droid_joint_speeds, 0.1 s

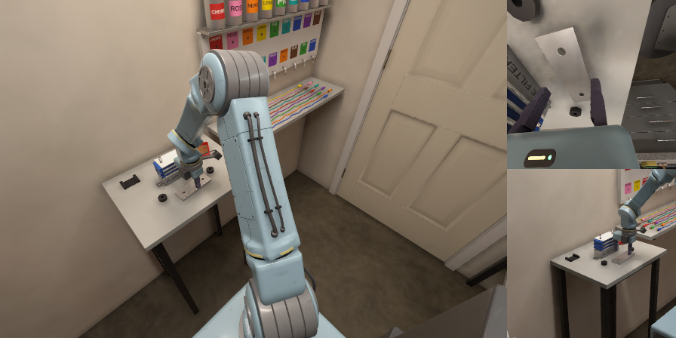R joints 28 35 21 111 -30 44 -102, 524 -108 43, 0 0 -100, -100 -9 0, 66. Torso joints 463. Base. Camera -1 127 635, 52 -50 -69, -70 -72 0

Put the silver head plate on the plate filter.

[-0.04, 0.12, -0.06, 0.02, -0.03, -0.17, 0.10, 0.18, 0.000, 0.000, 0.000, 0.00]
